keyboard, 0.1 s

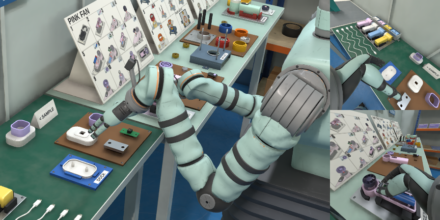R 58 846 1551, -68 71 19, 31 4 95, 5, tips 13 27 105, 14 51 106, 5 38 53. L -75 722 1179, -26 66 71, 65 -43 63, 81, tips 13 10 103, 18 -89 104, 3 -90 105. Base. Camera 897, 5 50 87, 100 -10 0

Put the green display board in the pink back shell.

R> x5 thumb -1 -5 1 index 0 5 1
